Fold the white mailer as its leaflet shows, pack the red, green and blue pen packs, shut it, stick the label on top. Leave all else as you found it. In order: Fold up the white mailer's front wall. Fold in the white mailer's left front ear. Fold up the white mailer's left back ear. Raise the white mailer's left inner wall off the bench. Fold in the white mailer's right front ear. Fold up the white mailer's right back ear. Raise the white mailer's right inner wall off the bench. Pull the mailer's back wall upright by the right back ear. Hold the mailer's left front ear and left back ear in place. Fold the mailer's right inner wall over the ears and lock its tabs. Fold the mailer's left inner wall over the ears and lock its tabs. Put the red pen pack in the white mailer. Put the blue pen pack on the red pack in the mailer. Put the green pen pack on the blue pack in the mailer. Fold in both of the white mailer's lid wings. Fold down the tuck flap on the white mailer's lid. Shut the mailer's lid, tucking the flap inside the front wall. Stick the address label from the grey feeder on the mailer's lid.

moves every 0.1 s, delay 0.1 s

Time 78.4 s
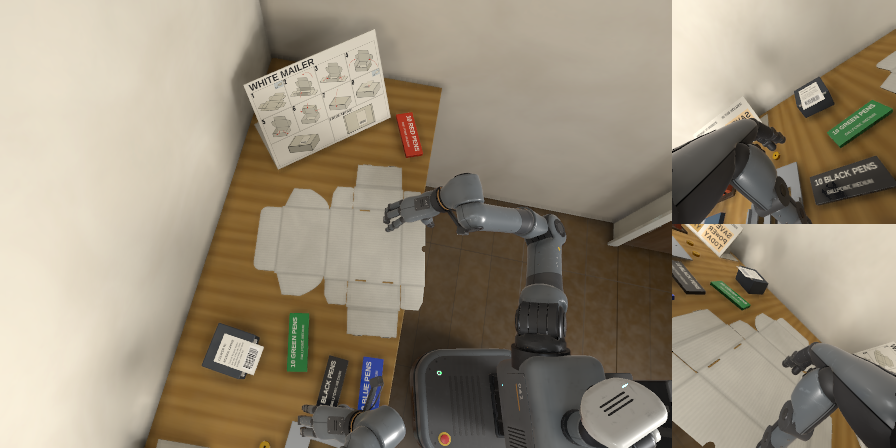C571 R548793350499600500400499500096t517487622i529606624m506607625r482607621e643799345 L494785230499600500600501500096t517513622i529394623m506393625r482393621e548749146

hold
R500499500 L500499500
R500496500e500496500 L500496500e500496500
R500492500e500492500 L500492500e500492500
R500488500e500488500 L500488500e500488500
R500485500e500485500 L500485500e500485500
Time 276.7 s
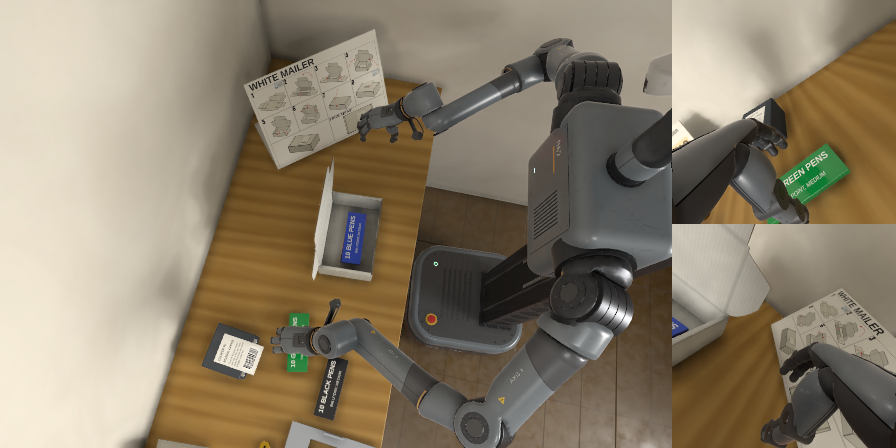C571 R529797421500600500401500517070t517504624i528590625m506590625r484590621e641740443 L470811275500600501600500498079t517501624i528406625m506406625r483405621e566728229

hold
hold
hold
L499501501
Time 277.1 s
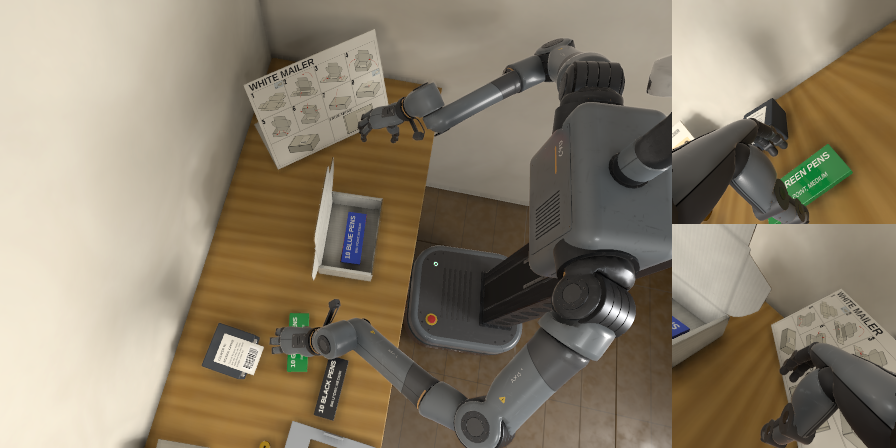C571 R530797421499600500401499516070t517504624i528590625m506590625r484590621e641740443 L471810275499600500600501498079t517501624i528406625m506406625r483405621e566728229

L500501501
hold
hold
hold
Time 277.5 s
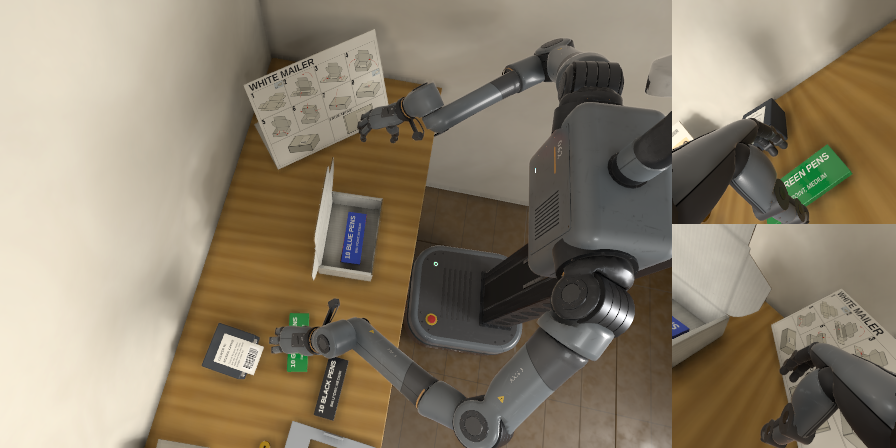C571 R530797421500600500401500516070t517504624i528590625m506590625r484590621e640740443 L471811275499600500600501498079t517501624i528406625m506406625r483405621e566729230

L501520500
L502537499500499500500
L503533499
L501517500
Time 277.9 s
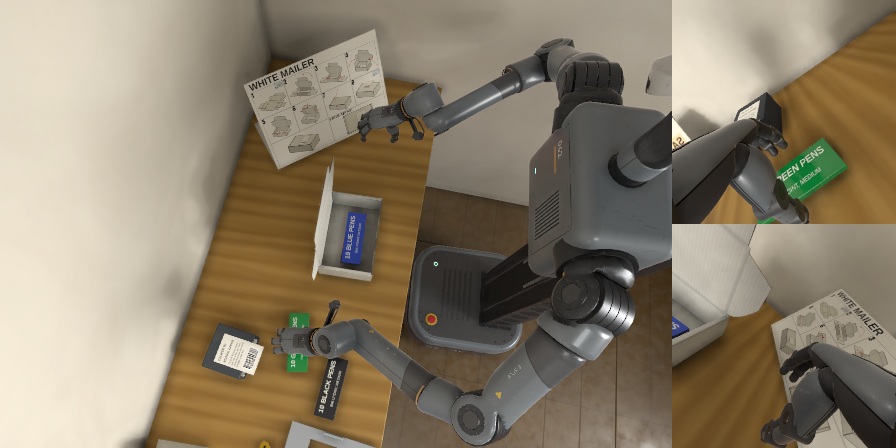C571 R530797421500600500401500516070t517504624i528590625m506590625r484590621e641740443 L471819275500600500600500498079t517501624i528406625m506406625r483405621e567733233

L500511501
R501500500 L501509500
L501506500
hold
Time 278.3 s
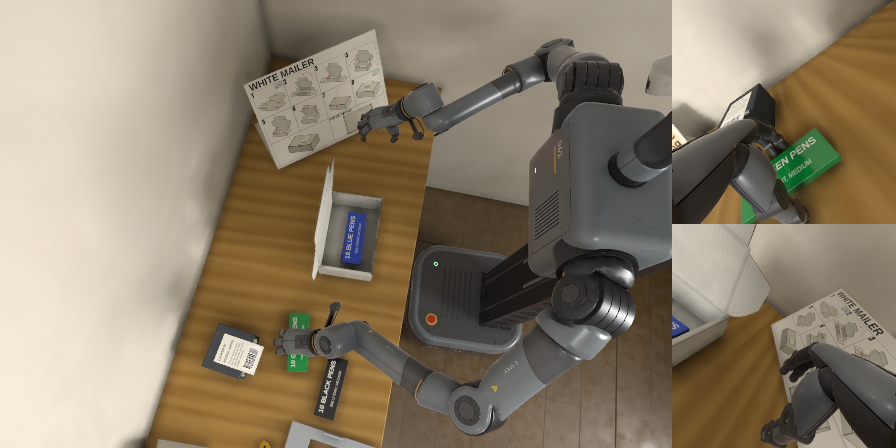C571 R530797421500600500401500516070t517504624i528590625m506590625r484590621e641740443 L471825275500600500600500499079t517501624i528406625m506406625r483405621e567737236

hold
Lt500498500i500502500m500503500r500502500
Lt500492500i499508500m500509500r501508500
Lt500488500i499512500m500512500r501512500
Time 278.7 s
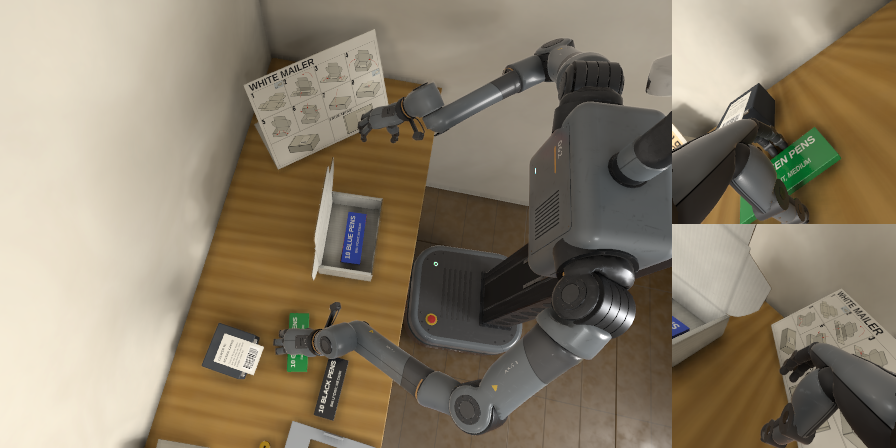C571 R530797421500600500401500516070t517504624i528590625m506590625r484590621e641740443 L471825275499600500600501499074t517499624i528409625m506408624r483408621e567737236

Lt500489500i499511500m500512500r501512500
Lt500489500m500512500r501512500
L500501500t500489500i500496500m500512500r501512500
Lt500501500i500501500m500504500r500503500
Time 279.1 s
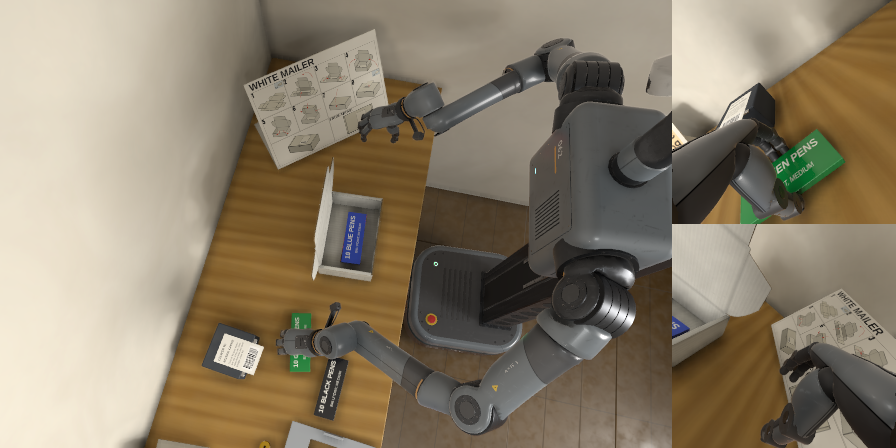C571 R530797421499600500401499516070t517504624i528590625m506590625r484590621e641740443 L471825275499600500600501499054t517490624i527418625m506421624r485421621e567737236

Lt500496500i500503500m500499500
Lt500490499i499508499r500501499
Lt500486499m500499500
Lt500488499m500502499
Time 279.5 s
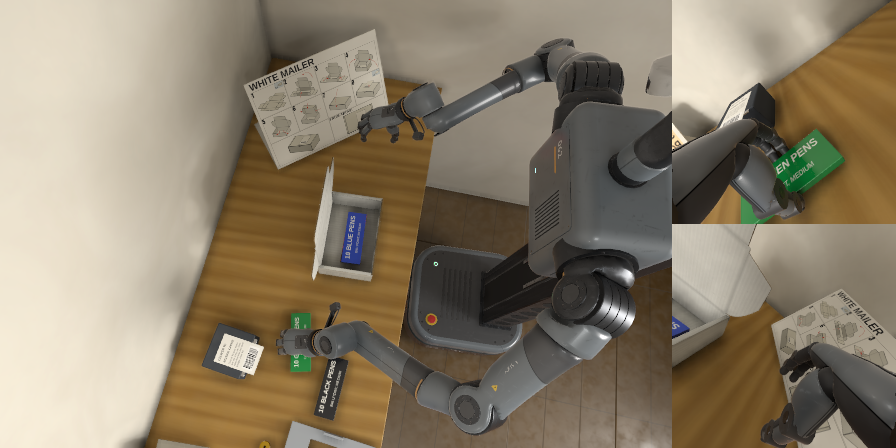C571 R530797421500600500401500516070t517504624i528590625m506590625r484590621e641740443 L471825275499600500600501499052t517489624i527420625m506421624r485422621e567737236

Lt500487499i500506500m500505499r500502500
hold
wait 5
L500492500
L500480500
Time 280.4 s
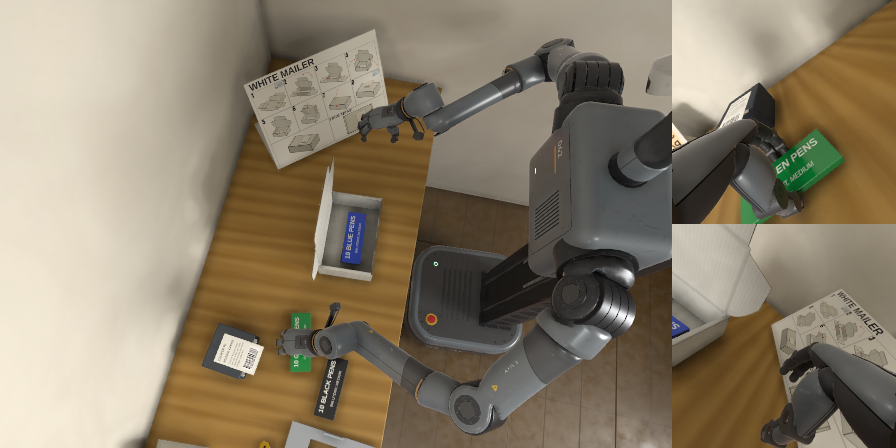C571 R530797421500600500401500516070t517504624i528590625m506590625r484590621e641740443 L471825275499600500600501499051t517489624i526421625m506421624r485422621e567737236

L499466500
L503459501e500476481
L519465507500501500500e507478478
L537476513500502499500
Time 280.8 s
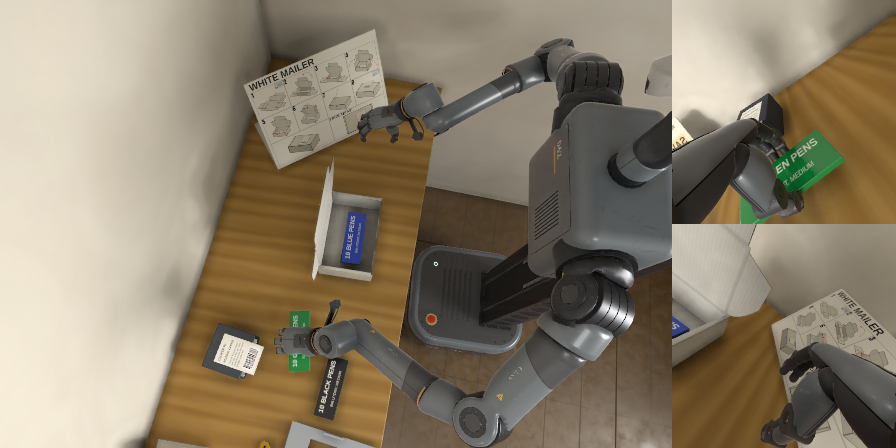C571 R530797421500600500401500516070t517504624i528590625m506590625r484590621e641740443 L472813275499600500600501499051t517489624i526421625m506421624r485422621e567730230

L546482516500502499500
L547481516500502500500
L547482516500503500500
L544484519
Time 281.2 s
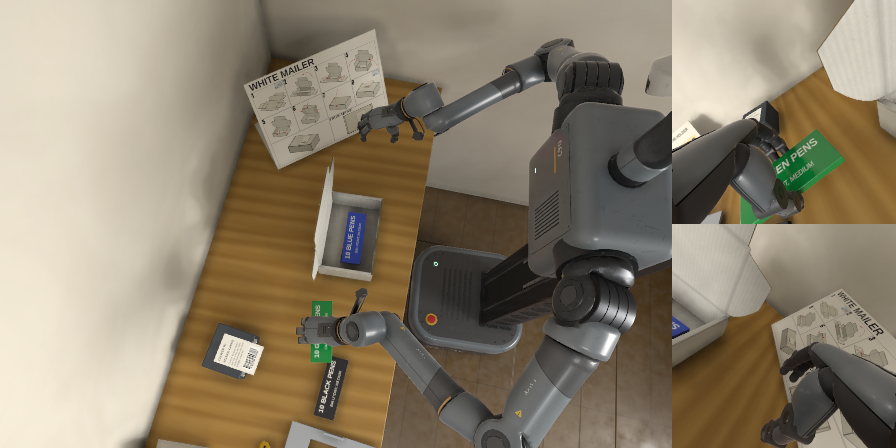C571 R530797421500600500401500516070t517504624i528590625m506590625r484590621e641740443 L489803281499600500600501496051t517489624i526421625m506421624r485422621e576725221

L530491535500502499500e501506503
L516498552500503499500e486521518
L508501561500504499500e480529528
L507502562500503499500e480530533
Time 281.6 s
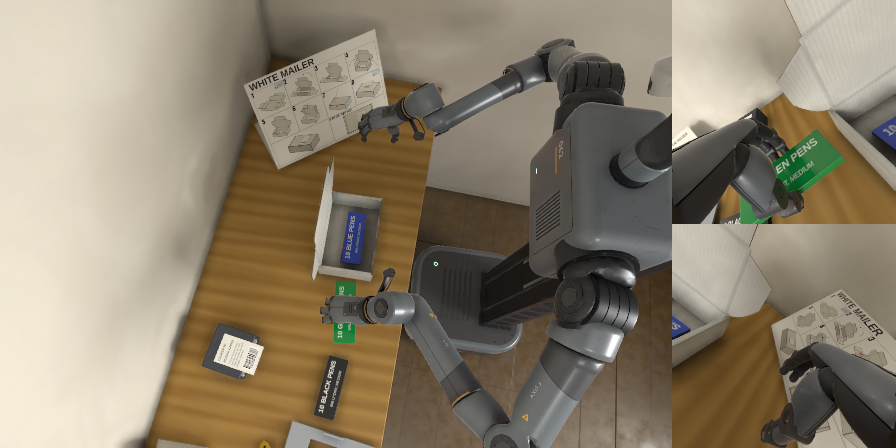C571 R530796420499600500401499516070t517504624i528590625m506590625r484590621e641740443 L503799296499600500600501492051t517489624i526421625m506421624r485422621e577727222

L508501562500503500500e480528537
L509501560500503500500e481525540
L509501560500503500500e482522542
L508501560501503500500e483519544
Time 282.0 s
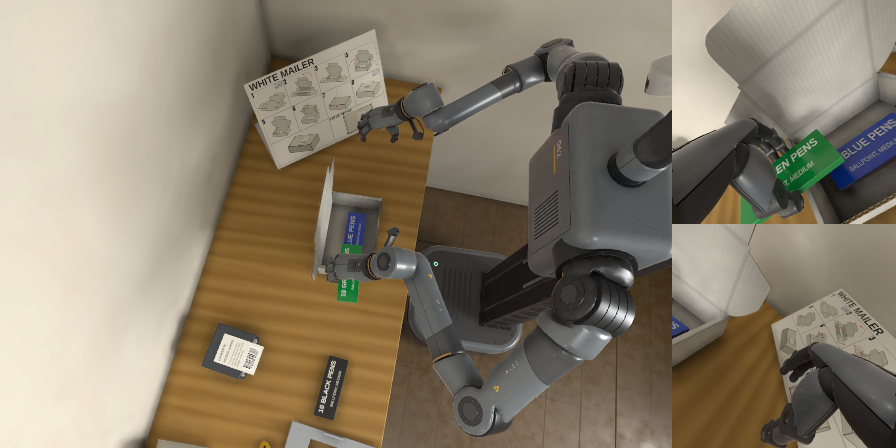C571 R530797421500600500401500517070t517504624i528590625m506590625r484590621e641740443 L506800322500600500599500488051t517489624i526421625m506421624r485422621e569739237

L508501560501503500500e485516546
L508501556500503501500e487512545
L505500535
hold
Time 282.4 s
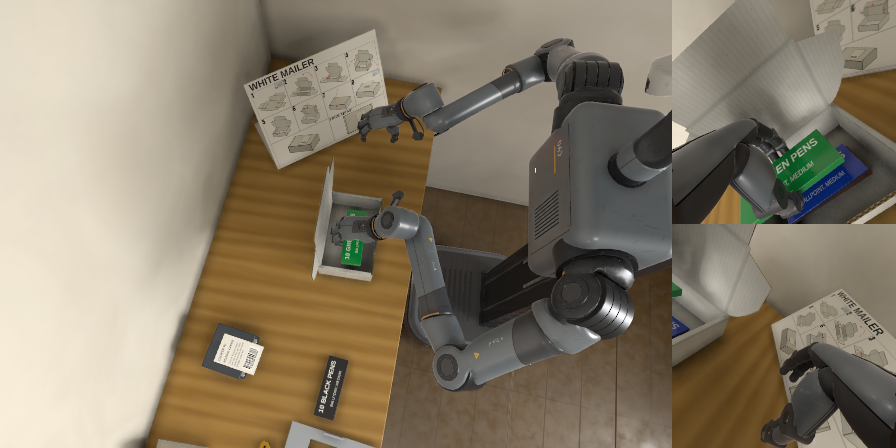C571 R530797421500600500401500517070t517504624i528590625m506590625r484590621e641740443 L510801348500600500599500484051t517489624i526421625m506421624r485422621e562746257

L501499499
hold
L500500499
hold
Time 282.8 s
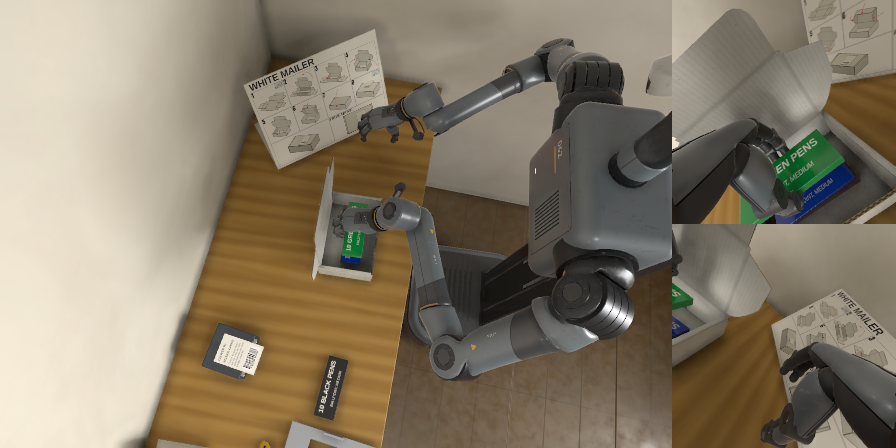C571 R530797421500600500401500516070t517504624i528590625m506590625r484590621e641740443 L510800351499600500599501483051t517489624i526421625m506421624r485422621e562747260

L500507501
L500519500
L500529499
L500531499
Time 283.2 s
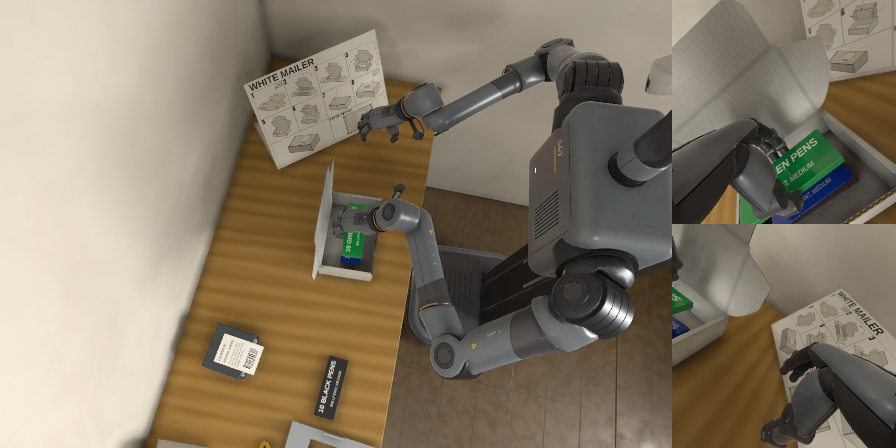C571 R530797421500600500401500516070t517504624i528590625m506590625r484590621e641740443 L510804351499600500599501483051t517489624i526421625m506421624r485422621e562748260

L499527500501499500500
L500521500e502503504
L501513500500500500500t500493500i500503500m500502500r500501500
Lt500499500i500501500m500501500r500501500
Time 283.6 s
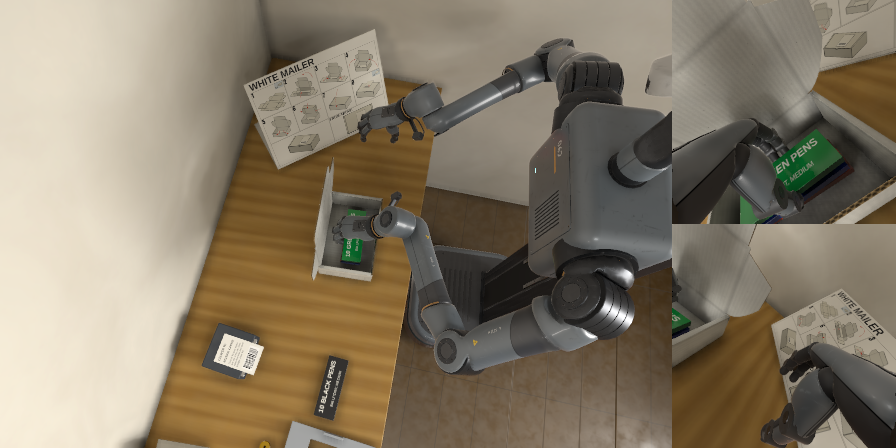C571 R530797421500600500401500516070t517504624i528590625m506590625r484590621e641740443 L510816351500600500599500484051t517489624i526421625m506421624r485422621e565750263

L500500500t500501500i500499500m500499500r500499500
Lt500501500i500498500m500498500r500498500
Lt500502500i500497500m500497500r500497500
Lt500502500i500497500m500497500r500497500
Lt500507500i501491500m500491500r499490500
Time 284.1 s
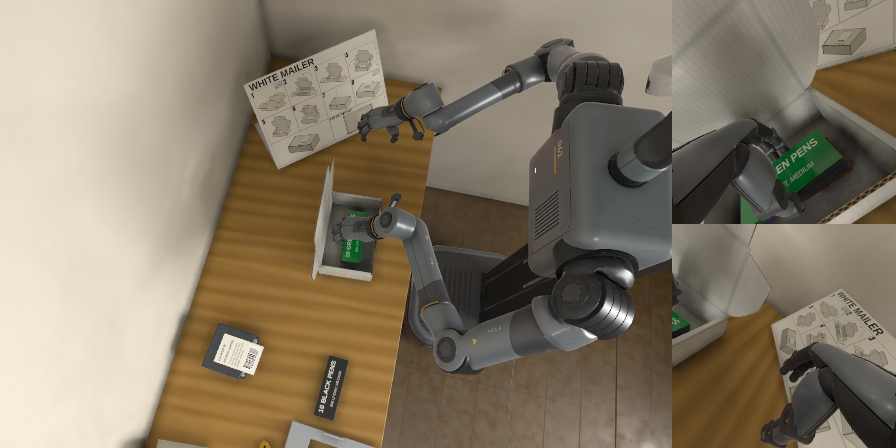C571 R530797421500600500401500516070t517504624i528590625m506590625r484590621e641740443 L510818351500600500599500484056t517491624i527419625m506419624r484420621e565750263

Lt500505500
hold
Li500499500
hold
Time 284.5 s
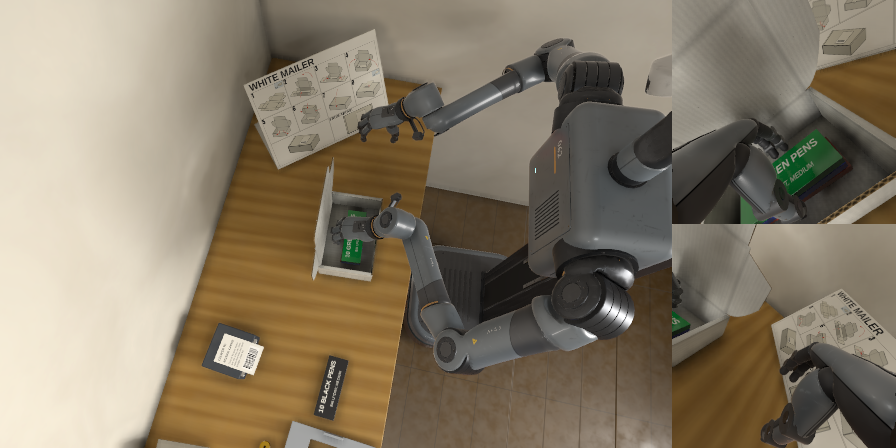C571 R530797421500600500401500516070t517504624i528590625m506590625r484590621e641740443 L510817351500600500599500484070t517497624i527410625m506410624r484410621e565750263

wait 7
L501499499
hold
hold
hold
R494490486t500505500i500496500m500494500r501494500 L500484500
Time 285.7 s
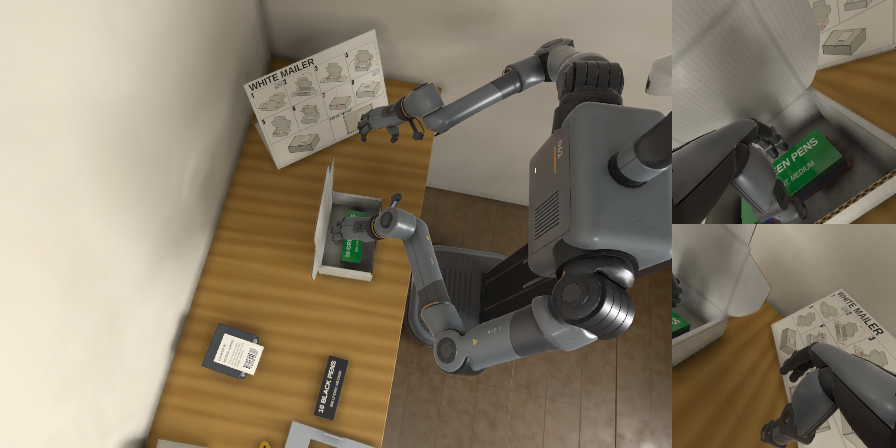C571 R530797421500600500401500516070t517504624i528590625m506590625r484590621e641740443 L510817351500600500599500484070t517497624i527410625m506410624r484410621e565750263

R488480472t500511500i499490500m500489500r501488500 L500467500
R485475465t500511500i499489500m500488500r501488500 L499460500
R485475465500499499500t500511500i499489500m500488500r501488500 L499463496t500498500i500502500m500503500r500502500e492490491
R486476465t500510500i499489500m500493500r500495500 L497468483t500492500i499507500m500508500r501508500
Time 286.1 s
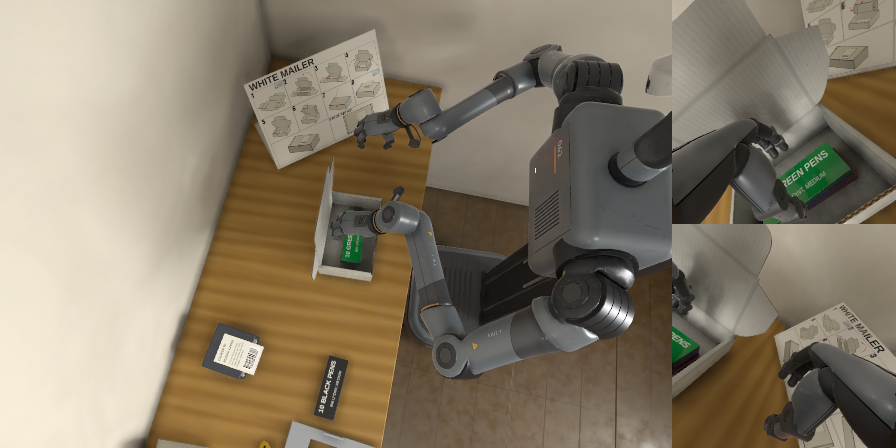C571 R525789409500600500401500516049t517514624i527580625m506579625r485578621e634743441 L510804351499600500599501484070t517497624i527410625m506410624r484410621e563749260

R486477466t500508500i499494500m500494500r500495500 L495475469t500488500i499511500m500512500r501511500
R486476466t500502500i500495500m500496500r500497500 L494478461t500489500i499511500m500512500r501511500
R484476468499500500500t500503500i500497500m500496500r500496500e466506490 L494478459t500490500i499511500m500512500r501512500
R471479478495500501500t500502499i500496499m500499499e464502491 L494479459500500499500t500491500i499505500m500505500r500505500
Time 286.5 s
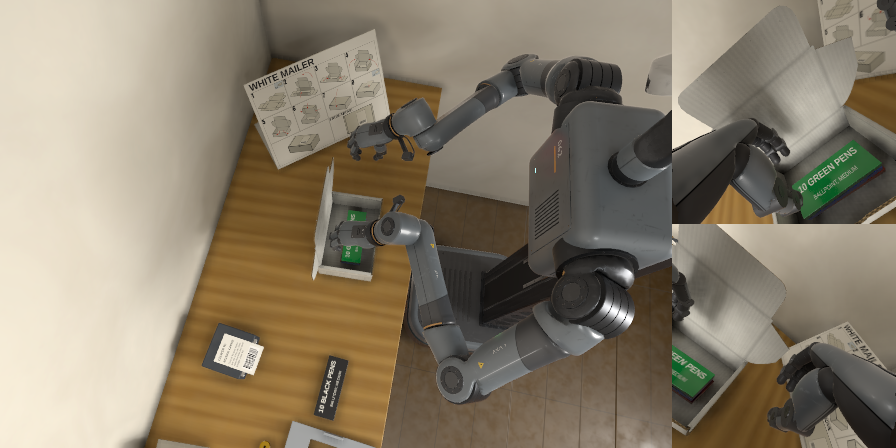C571 R519778395500600500401500516033t517522624i526571625m506571625r485571621e621748437 L508793337499600500599501484046t517485624i526422625m506423625r485422621e563743249

R456483491491500502500t500507499i500495499m500498499 L494478460t500493500i499506500m500505500r501506500
R449485498489500502500t500501500i500499500m500499500 L494478461t500497500e508475467
R452486498489500502500t500504500i500498500m500498500 L493479462m500501500
R470491498493500501500t499498500i500502500m500500501 L493479461t500495499i500504499m500502500
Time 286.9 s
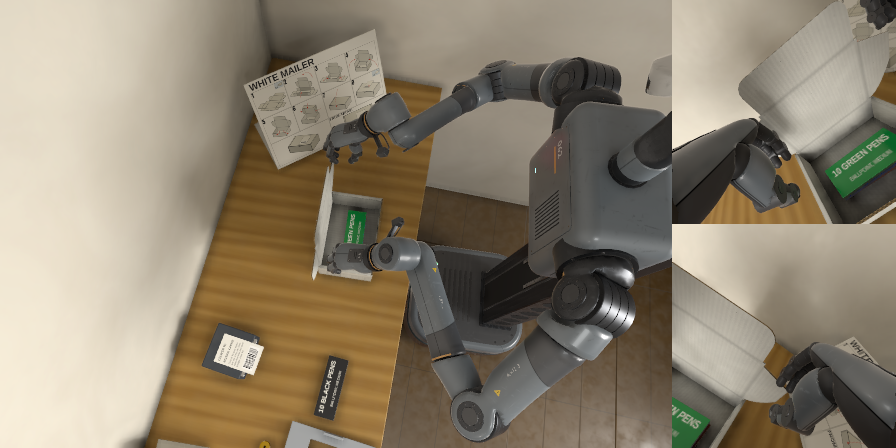C571 R500771390499599487401501516026t517526623i525567625m506569624r485569621e605748433 L506783320500600500599500484032t517478624i526429625m506430625r485429621e567734234

R490496499497500501500 L492479463501500499500t500498500i500501500r500501500
Rm500501500 L478480484505500499500t500497500i500503500m500501500
L462482508508500499500t500501500i500499500
L452484520510499498500e475500518
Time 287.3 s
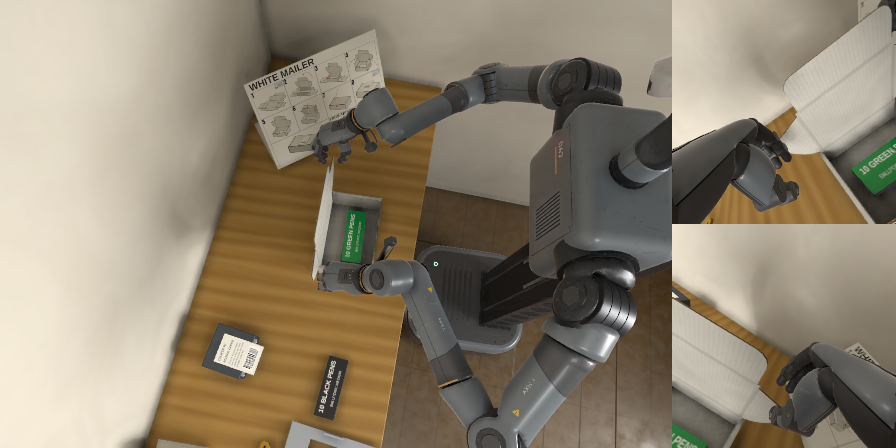C571 R496769389498598483401500516028t516524623i526569624m506569625r485569621e600747431 L498774309501600506599500484027t517475624i525432625m506431625r485430621e571724224

L453486520510499498500t500501500i500499500
L471491512507500499500
hold
hold
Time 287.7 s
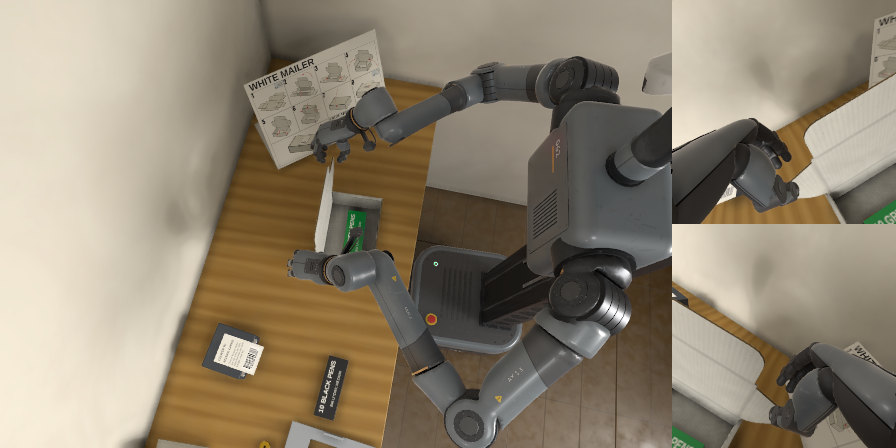C571 R495769390498598482401501516028t516524623i526569624m506569624r485569621e600747431 L482770317504598517599499484029t517476624i526431625m506431625r485430621e561724231

hold
hold
hold
R498501501 L498502501
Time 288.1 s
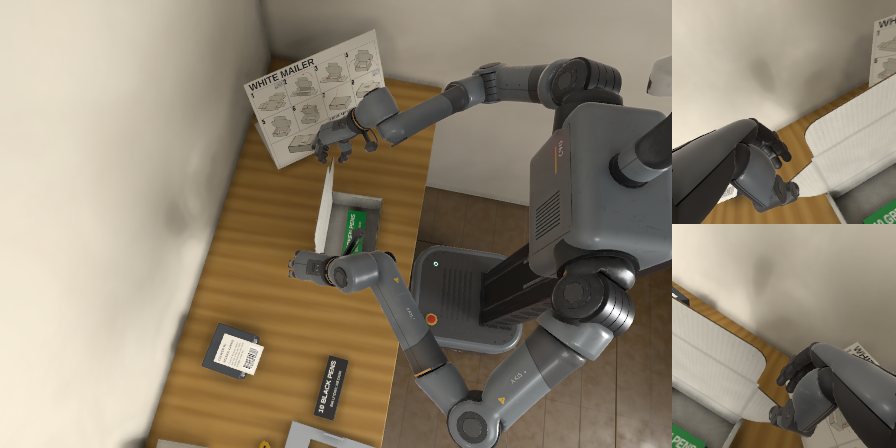C571 R495769389498598483401500516028t516524623i526569624m506569624r485569621e600747431 L483769316503598517599500484029t517476624i526431625m506431625r485430621e562725231

R499501500
L500500500
hold
hold
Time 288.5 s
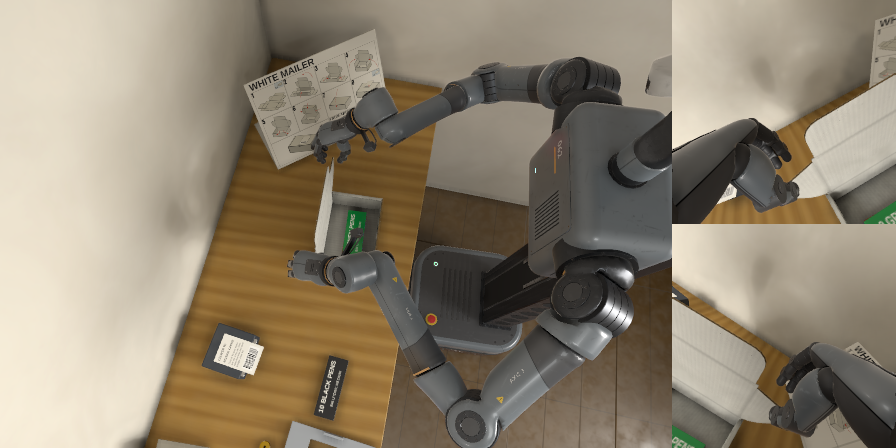C571 R495769389498598483401500516028t516524623i526569624m506569624r485569621e600747431 L483770316503598517599500484029t517476624i526431625m506431625r485430621e561725232

hold
R500513499t500504500i500496500m500496500r500496500 L501513503t500498500i500502500m500501500r500504500
R501525497t501503500i500499500m500499500r501495500 L503524505t500495499i500503499r501506500
R501526497t500501500m500498500r500499500 L503525505t500498500i500502500m500502500r500503500
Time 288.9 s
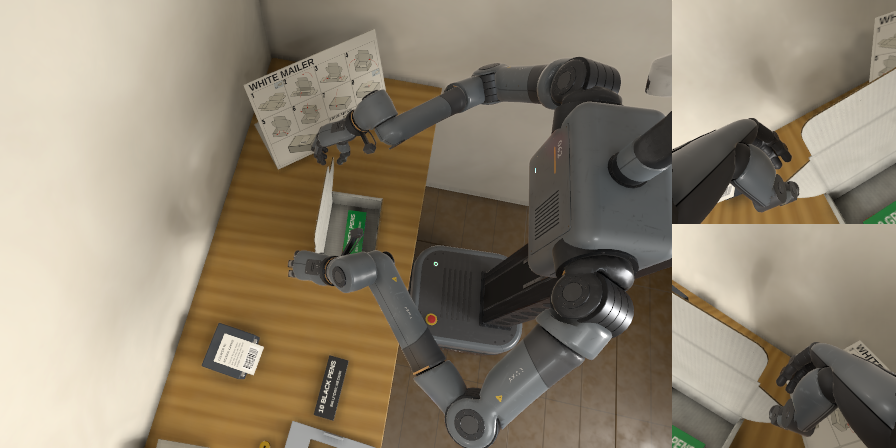C571 R495773389498598483401501516025t516526623i525567624m506567625r486567621e600748431 L483773317503598517599499484027t517475624i525432625m506431625r486432621e562726232

R500520497t500503500i500496500m500495500r500496500 L502520503t500496500i500505500m500505500r500504499
R500517497i500496500m500495500 L501518503i500504500m500505500
R500515497t500504500i500496500 L501516503t500496500i500504500m500505500r500502500
R500509498t500499500i500501500m500499500 L501509502t500498500i500501500m500501500
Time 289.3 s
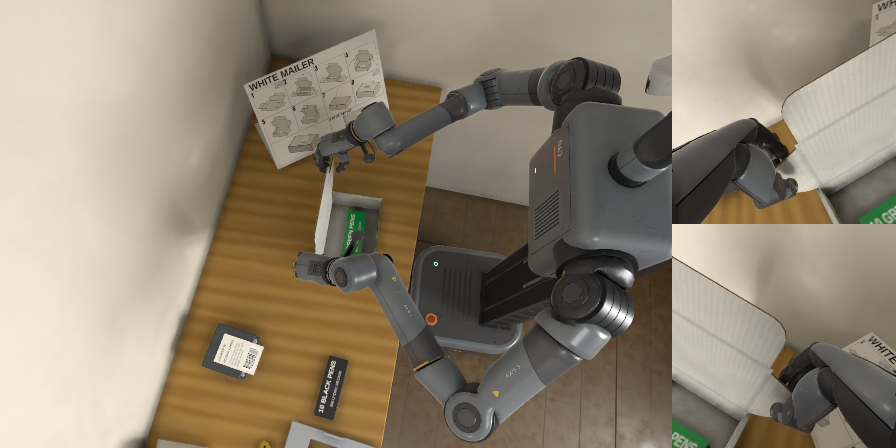C571 R495782388498598483401501516018t517529623i525564624m506563625r486563621e602750429 L484782319503598517599499484018t517471623i525437624m506436625r486437621e563731235

Rt501504499i500498499m500498499 Lt501494498i500504499m500502499
Rt500501500i500499500m500499500 L500500500t500499500i500501500m500501500
R501500500r500496500 Lt500496499i500502499m500502499r501506500
Rt500504499i500498500m500499500r500495500 Lt499502501i500500501m500501500r500503500
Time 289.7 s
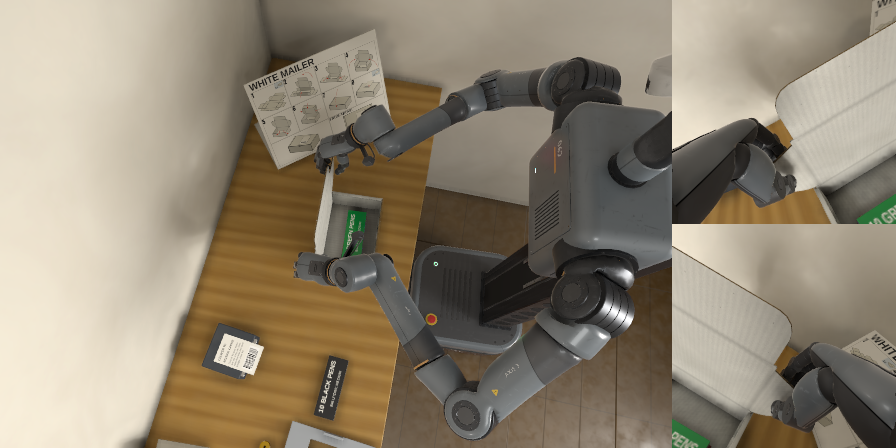C571 R495784388498598483401500516015t517531623i525563624m506561624r486562621e603751428 L484784319503598517599500484012t517467623i525439624m506438624r486439621e563732235

Rt500503500i500497500m500496500 Lt500498501i500503501m500504501r501506500
Ri500496500m500495500r500495500 Lr501506500
Rt500501501m500496500r500495500 Lt500496500i499506499m500505500
Rt500502501i500496500m500495500r500495500 Lt500495500i499507500m500506500r500505499
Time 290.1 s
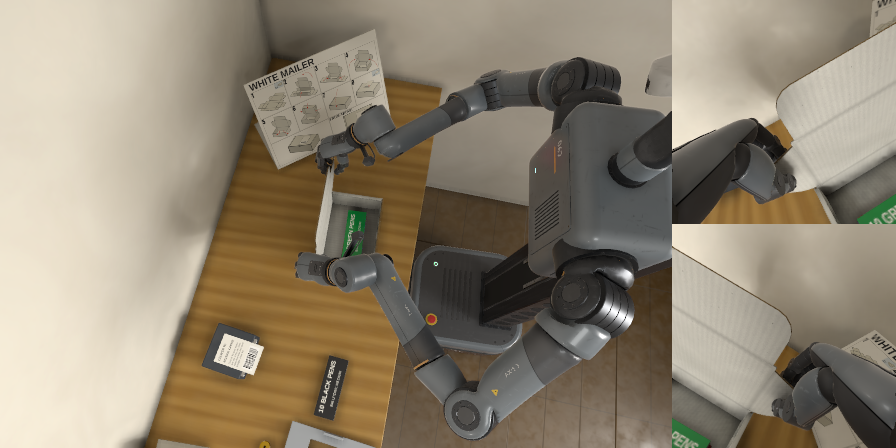C571 R495784388498598483401500516008t517534623i525559624m506557624r487556621e603751428 L484784319503598517599500484007t517466624i524442625m506442625r487445622e563732235

Rt500503500i500496500m500495500r500496500 Lt500495500m500506500
Rt500505500i500496500m500495500 Lt500498500r500501500
Rt500505500i500496500 Lt500495498i500503498m500500499r500501499
Rt500501500i500498500m500499500 Lt501490496i500505497m500501498r500502499
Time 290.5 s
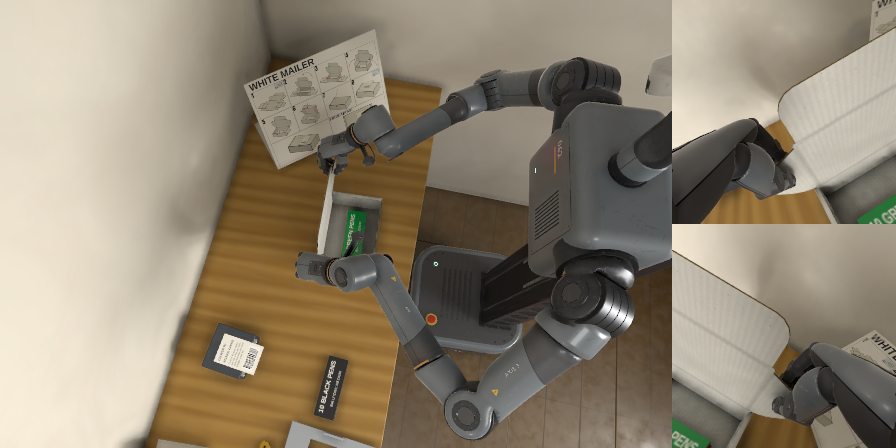C571 R495784388498598483401500516001t517536624i524555624m506553625r487552621e603751428 L484784319503598517599500484000t517463624i524447626m506447626r487447621e563732235

Rt500506498i500499499m500498499 Lt502487495i499507497m500502498
Rt501511496i500497498m500497498r500498499 Li499507497m500503498
Rt501513495i500495497m500496497 Li499508497m500504498
Rr500497499
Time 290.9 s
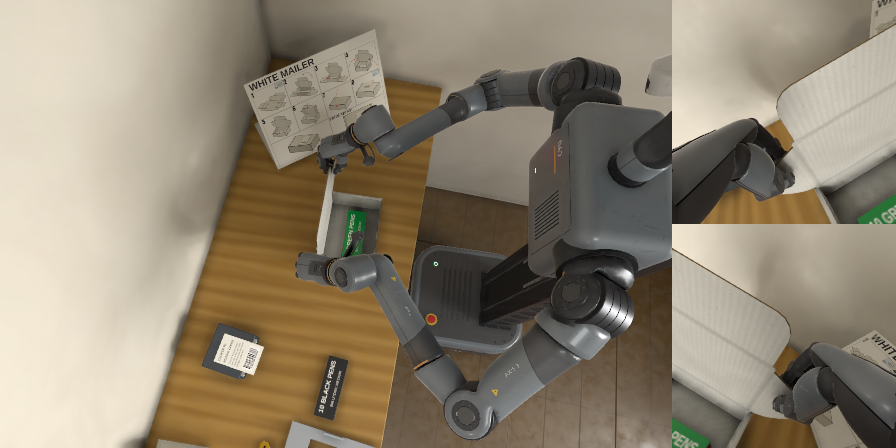C571 R495784388498598483401500516000t517538623i524554624m506553625r487552621e603751428 L484784319503598517599500484000t517461623i524446625m506446624r487447621e563732235

Rt501512496i500494498m500495498r500498499 Lt501488496
Lm500503499
Rr500498499
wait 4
R501498500 L501498499
